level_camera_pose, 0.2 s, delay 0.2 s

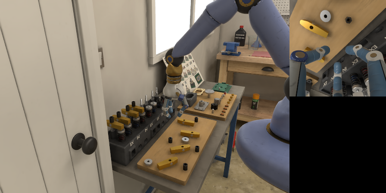R 110 466 871, 0 100 1, -95 -1 32, 38, tips 0 -27 146, 23 13 146, -24 13 147. Base. Camera 594, -1 40 92, 100 3 0
R527616468500600501405499532038t500500500i500500500m500500500 B500500500

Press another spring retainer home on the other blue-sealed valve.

R538624454500600500400500497038i499500500
